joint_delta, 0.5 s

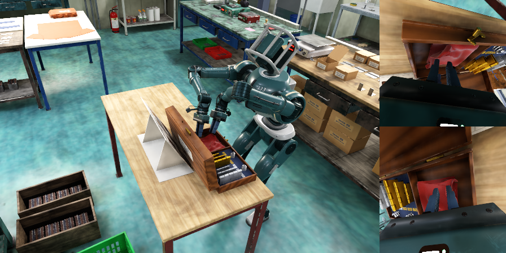R joints 88 32 -93 111 -109 62 84, 460 -9 72, 30 36 -88, 6 -93 -36, 18. L joints 116 -10 -117 111 85 -86 118, 370 -7 72, 52 35 -78, -11 93 34, 18. Torso joints 332. Base. Camera 1060 1152 1066, -34 -74 -58, -91 41 2

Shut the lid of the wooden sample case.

R575503524479619611447500 L549619563567525530447500 B500500500
